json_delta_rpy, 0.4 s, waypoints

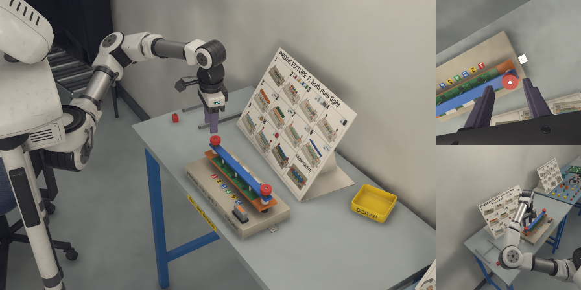R 647 -41 174, -1 0 -100, 7 100 0, 43. Base. Camera 178 -1259 1097, 30 74 -61, 93 -37 0

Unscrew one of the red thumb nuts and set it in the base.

{"arm": {"position": {"x": 14.2, "y": -0.3, "z": -32.4}, "rotation": {"roll": -0.2, "pitch": -0.5, "yaw": -1.0}}}
